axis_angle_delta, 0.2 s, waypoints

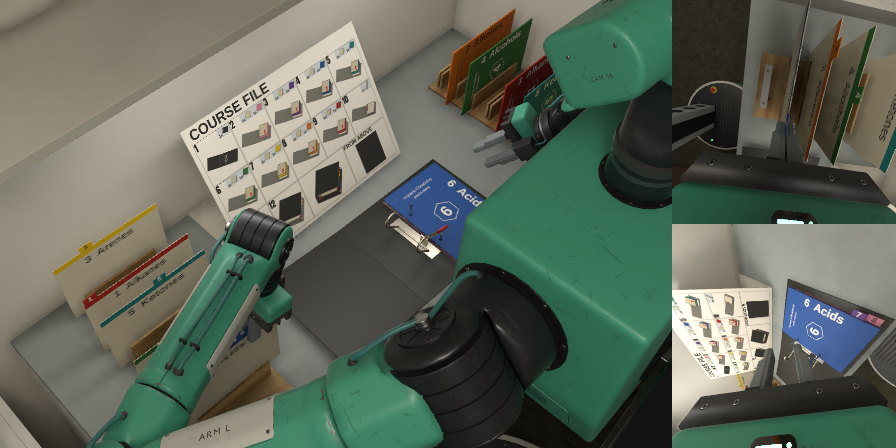R 403 -323 1011, 64 34 -69, -66 -23 -72, 28. L 429 233 1022, 1 18 -98, 100 -2 0, 0. Base. Camera -86 574 2086, 42 -43 -79, -72 -70 0

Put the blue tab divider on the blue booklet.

right position: -0.8 0.8 0.2; rotation: -0.63 -0.65 0.43 8.0
left position: -0.2 -0.1 6.3; rotation: 0.00 -1.00 -0.03 1.4; gripper: 0.0
base: 0.0 0.0 0.0
